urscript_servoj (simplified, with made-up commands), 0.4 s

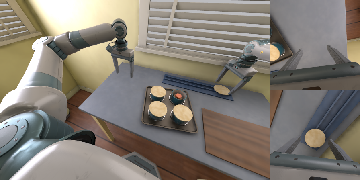R joints 101 26 -112 54 -78 82 -94, 798 -313 65, 5 -9 -99, 87 50 0, 113. L joints 94 57 -80 112 97 -101 56, 544 328 127, 0 0 -100, 0 100 0, 103. Torso joints 638. Base. Camera 128 36 502, 61 31 -73, 45 -89 0
right: servoj([1.7703, 0.4591, -1.9573, 0.9467, -1.3564, 1.4270, -1.6483])
right: rq_move(29)
left: servoj([1.6459, 1.0033, -1.4019, 1.9635, 1.6935, -1.7616, 0.9758])
left: rq_move(51)
set_torso([0.638])
set_base([0.000, 0.000, 0.0000])

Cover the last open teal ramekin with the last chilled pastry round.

right: servoj([1.7570, 0.4494, -1.9626, 0.9030, -1.3681, 1.4219, -1.6699])
set_base([0.000, 0.000, -0.0002])
